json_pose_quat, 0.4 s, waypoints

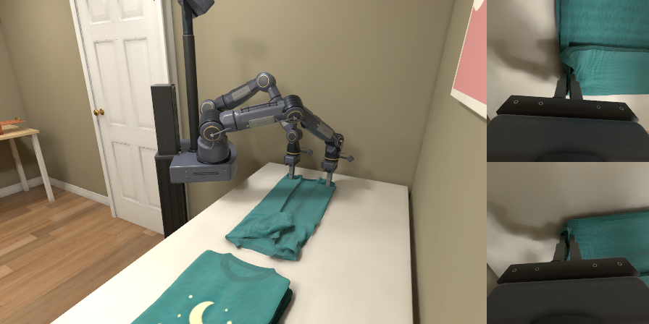R 627 -154 16, -4 -5 -100, -58 -81 6, 6. L 466 -47 16, -4 -6 -100, -58 -81 7, 6. Base. Camera 70 -1331 580, 10 93 -34, 99 -11 -1
{"right": {"position": [0.627, -0.154, 0.016], "rotation": [0.031, 0.952, -0.305, -0.009], "gripper": 0.006}, "left": {"position": [0.466, -0.047, 0.016], "rotation": [0.035, 0.952, -0.304, -0.009], "gripper": 0.006}, "base": [0.000, 0.000, 0.000]}

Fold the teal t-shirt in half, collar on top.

{"right": {"position": [0.624, -0.157, 0.025], "rotation": [0.033, 0.952, -0.305, -0.010], "gripper": 0.007}, "left": {"position": [0.464, -0.049, 0.025], "rotation": [0.031, 0.952, -0.304, -0.010], "gripper": 0.005}}
